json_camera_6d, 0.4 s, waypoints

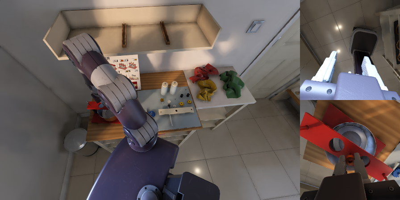R -299 15 827, -4 49 87, 74 -58 35, 21. L -393 463 420, 0 53 85, 40 -78 48, 60. Base. Head -67 58. Camera 894, 0 -53 -85
{"right": {"position": [-0.299, 0.015, 0.827], "rotation": [-0.676, -0.656, 0.336, 0.736, -0.577, 0.355], "gripper": 0.021}, "left": {"position": [-0.393, 0.463, 0.420], "rotation": [-0.917, -0.338, 0.212, 0.399, -0.778, 0.485], "gripper": 0.060}, "base": [0.000, 0.000, 0.000], "head": [-1.161, 1.013]}

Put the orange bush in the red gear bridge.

{"right": {"position": [-0.298, 0.016, 0.829], "rotation": [-0.676, -0.657, 0.333, 0.735, -0.577, 0.356], "gripper": 0.000}, "left": {"position": [-0.392, 0.463, 0.420], "rotation": [-0.917, -0.338, 0.212, 0.399, -0.778, 0.485], "gripper": 0.060}, "base": [0.000, 0.000, 0.000], "head": [-1.159, 1.012]}
